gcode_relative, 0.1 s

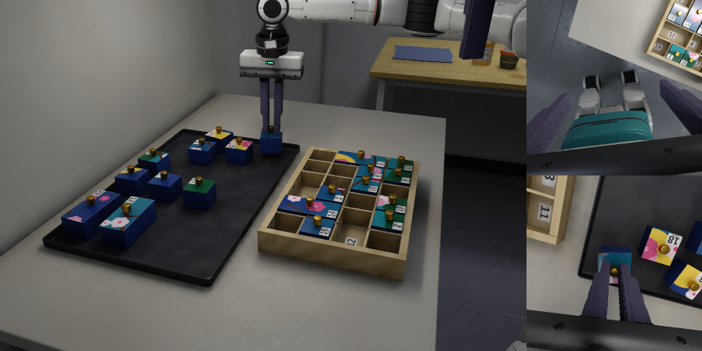R 418 -623 75, 0 0 -100, 93 -37 0, 13. L 301 -53 362, 0 0 -100, 0 -100 0, 128. Base. Camera 614 337 484, -16 -86 -48, -98 18 -1

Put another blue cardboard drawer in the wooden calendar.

T1 G91 G1 X-1.2 Y4.6 Z19.7 A0.1 B-0.2 C-1.3 S0.5
